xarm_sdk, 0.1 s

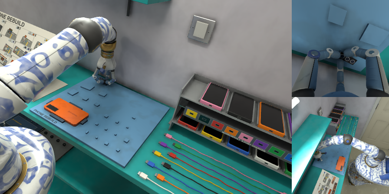R 665 119 829, 0 0 -100, 9 100 0, 14, tips 0 -9 132, 16 9 132, -16 9 132. Base. Camera -34 -390 1375, 76 30 -57, 47 -87 17
arm.set_servo_cartesian([664.8, 118.6, 828.7, -179.9, -0.1, 174.8])
arm.set_gripper_position(84)
arm.move_thumb(0.0, -8.8, 131.9)
arm.move_index(16.0, 8.8, 131.9)
arm.move_middle(-15.7, 8.7, 131.9)
base.move(0.0, 0.0, 0.0)

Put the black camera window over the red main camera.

arm.set_servo_cartesian([635.1, 121.7, 833.4, -179.9, -0.1, 175.3])
arm.set_gripper_position(64)
arm.move_thumb(0.0, -8.0, 131.3)
arm.move_index(14.1, 7.8, 130.9)
arm.move_middle(-13.7, 7.7, 130.9)
base.move(-0.1, 0.1, 0.0)
